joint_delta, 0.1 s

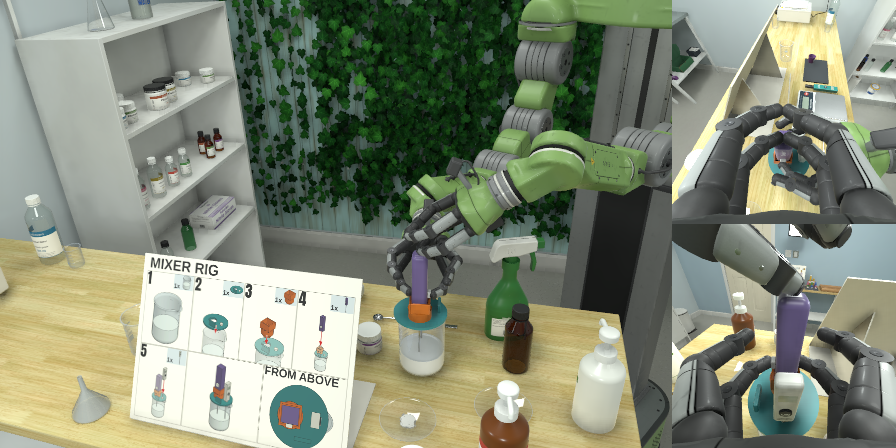R joints -7 23 31 52 61 -48 50, 795 22 197, 77 60 -21, 63 -77 9, 69, tips 19 -41 146, 18 45 145, -18 21 146, -18 -21 146. L joints -2 47 43 21 65 -86 68, 801 16 287, 53 -64 -56, -77 -63 -1, 0, tips 18 5 146, 18 -8 146, -18 -7 145, -18 6 145. Torso joints 736. Base. Camera 1424 572 769, -56 -69 -47, -75 66 -7

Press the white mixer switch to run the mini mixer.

R494496494510478514458501i500499500m500455471r500544472 L500504486495496505493501t500497499i500504499m500503499r500496499 B500500500
